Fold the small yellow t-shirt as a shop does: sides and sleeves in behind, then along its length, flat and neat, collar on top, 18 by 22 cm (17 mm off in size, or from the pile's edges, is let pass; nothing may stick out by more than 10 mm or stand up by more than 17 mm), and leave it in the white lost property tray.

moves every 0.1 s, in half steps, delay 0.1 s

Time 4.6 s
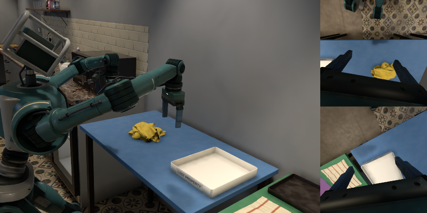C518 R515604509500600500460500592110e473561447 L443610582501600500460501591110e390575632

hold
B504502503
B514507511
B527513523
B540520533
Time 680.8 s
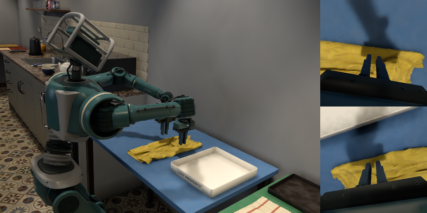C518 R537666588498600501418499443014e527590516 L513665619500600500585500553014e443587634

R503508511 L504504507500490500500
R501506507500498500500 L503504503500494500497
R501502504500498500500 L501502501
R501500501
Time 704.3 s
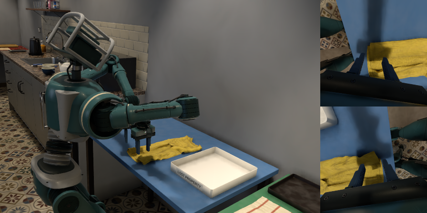C518 R486665558503600501419503442046e529586501 L469663584502600502596498529046e434571639

R491520506501500499500 L491522503500504497500
R493522504501500499500 L494524503500504497500
R493526504501500499500 L494526503500504497500
R496526504503500497500 L494528500499504499500e498544518
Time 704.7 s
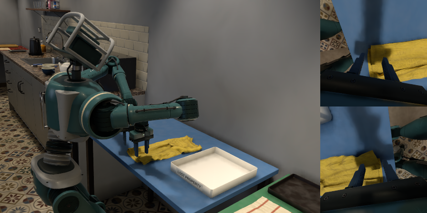C518 R484669559504600502419505442046e529588505 L468667585504600502597495526046e434573639

R499526501 L497528500500504497500e494572528
R497526500 L499528501e491574528
R500524500 L500524503e493558518
R500520500 L500522500e497544508
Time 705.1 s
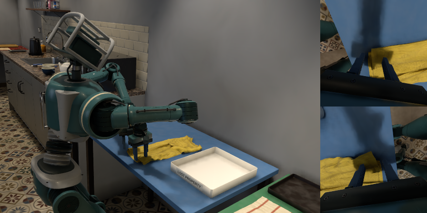C518 R484674559505600503419506442046e529592507 L467673585506600502597494523046e433584644

R500518500 L500520500e500530503
R500514500 L500514500
R500508500 L500506500
hold
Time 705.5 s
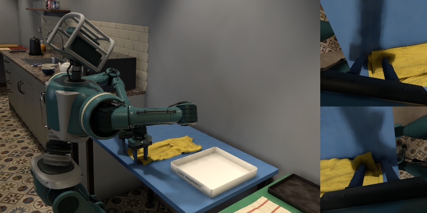C518 R483678559505600504419506442046e529594507 L467677585506600502597494524046e433591645

hold
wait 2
L500502500
R501502499
R501504499 L500504500
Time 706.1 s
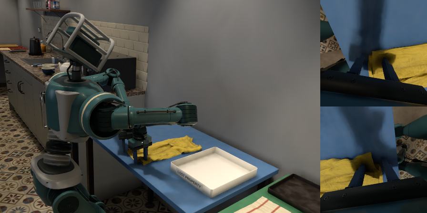C518 R483679559505600504419506442046e529595508 L467677585506600502597494524046e433591645

R500506500 L500504500
L500506500
R501504501 L500506500
hold
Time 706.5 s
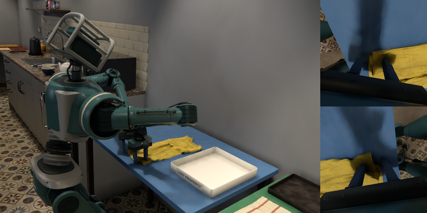C518 R484679559505600504419507442046e529595507 L467678585506600502597494524046e433592645

R500504500 L500504500
hold
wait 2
R501504501499500499494 L501504501500500500492
R501504501500500497500 L504504501499500499500
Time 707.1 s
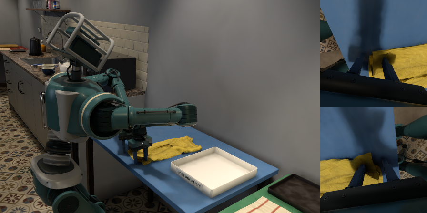C518 R484679559506600504419507442046e529595507 L467678585507600502597493524046e433592645

R503504503503500497490 L507504502500500497486
R503504503503500497500 L507504502500500497500
R506504503503500497493 L507504502501500496493
R507504504 L508504503501500496500
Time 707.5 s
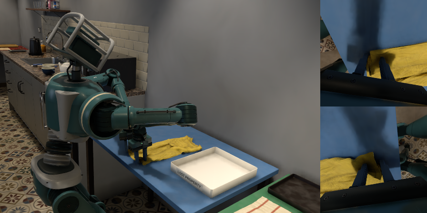C518 R484679560509599506419510442029e529595508 L469678585509600502597490524028e433592645

R507502504500500497493 L506504503500500497494
R508502506 L507502502
R507502504500500500493 L507502502500500500493
R508502506 L508504503
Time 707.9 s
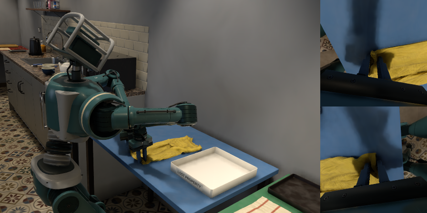C518 R486679561510599507419512442016e529595508 L470678585512599502596488524015e432593646

R507504504500500500495 L507504502500500500495
R507502504 L507502502
R506502503499500501495 L506502503
R507504504 L506504503500500503495
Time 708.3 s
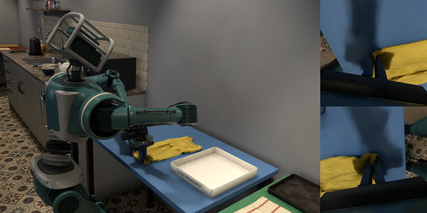C518 R487679562510599507419512442005e529595508 L472678586512599502596488524007e432593645

R506504503 L506504503
hold
hold
L500502500
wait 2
L500504500
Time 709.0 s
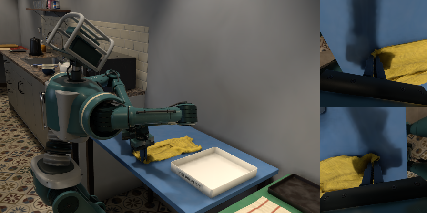C518 R488679562510599507419512442004e529595508 L473678586511599502596489524004e433593645

hold
R501500501 L500500500
R501496501499500501500 L500496500500502503500
R501492501497498503500 L500492500501502504500
R500486500497498506500 L499486499501500507500
R499480499497500506500 L499480499500500508500
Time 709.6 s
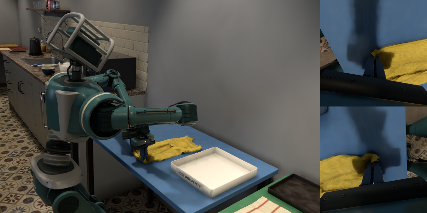C518 R488678562508600505419510441004e529594507 L472676586509600503597490523004e433593645

R499476499496500507500 L499476496500500508500
R496474496494500506500 L494474494498500507500
R494474491494500506500 L490472490498500507500
R490470490496500504500 L487470487497500506500
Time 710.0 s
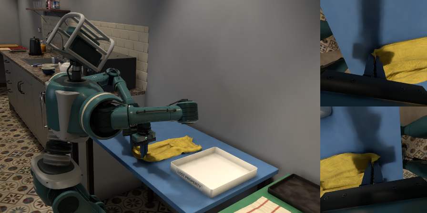C518 R487673562504600502419504442004e529592506 L472671585504600502597496523004e434590644

R487468487497500506500 L485468487497500506500
R487468487497500506500 L486468489494500506500
R490468490496500504500 L489468489494500506500
R493470493496500504500 L492470491497498506500
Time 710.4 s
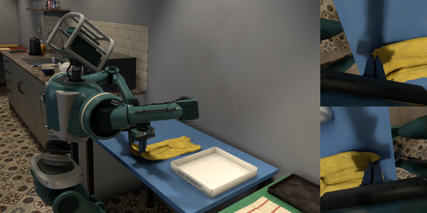C518 R485666559500600500419500441004e529588503 L469665582500600499597500523004e433588645

R494474494496500504500e499480496 L492472491499498504500
R494478494 L493478493497498503500
R496480496497500503500 L494480494497498503500
R496484496 L496486496
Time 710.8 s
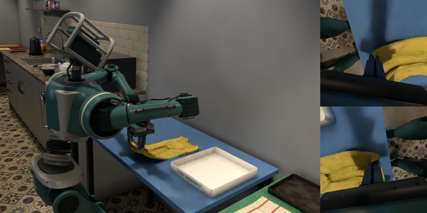C518 R483661558498600498419497442004e529585502 L467659581497600498597503525004e432585645

R499488499 L499488496
R499494499499500501500 L497494497499500501500
hold
hold
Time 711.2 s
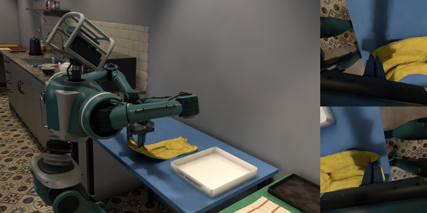C518 R483658558497600496419495442004e529584502 L466657580496600497597504525004e432584645

hold
hold
hold
R499502499
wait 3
R500498500 L500498500
R501494499 L501496499
